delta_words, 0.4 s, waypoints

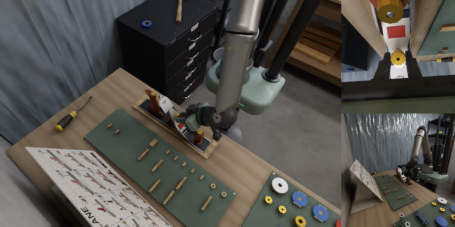R 59 727 492, -55 71 44, -63 0 -78, 27. Base. Camera 1639, 2 82 57, 100 -3 0

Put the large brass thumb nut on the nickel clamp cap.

R left 7 down 9 away 5 close 27 B500500500
